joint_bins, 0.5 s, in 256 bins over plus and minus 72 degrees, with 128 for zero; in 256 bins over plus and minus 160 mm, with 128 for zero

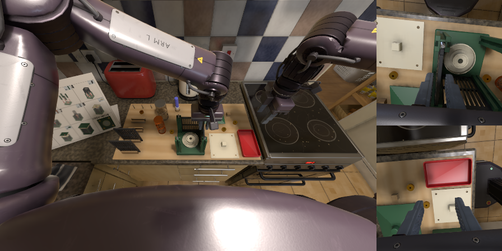R joints 135 58 -131 114 -80 20 49, 433 -301 223, -1 0 -100, -100 -1 1, 48. L joints 122 -3 -118 98 -57 27 12, 410 -67 175, 1 1 -100, -1 100 1, 18. Torso joints 840. Base. Head 0 57. Camera 126 -3 628, 54 0 -84, 0 -100 0

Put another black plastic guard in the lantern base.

128 128 128 128 128 128 128 112 130 155 129 147 119 124 152 60 128 128 128 128 128 128
